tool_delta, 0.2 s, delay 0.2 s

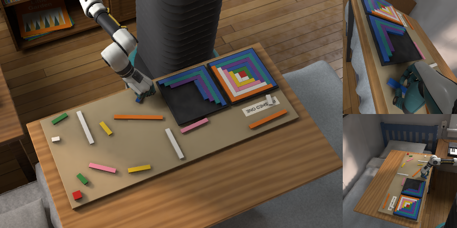R -43 1545 1004, -1 100 0, 92 0 -40, 4, tips 18 32 107, 18 59 108, 7 44 64, -10 41 57, -21 40 52. Base. Camera 1563, 4 86 51, 100 -4 0

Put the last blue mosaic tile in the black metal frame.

R520527468500500516496t500506497i501494496m500501499r499501499l500501499 B500500500
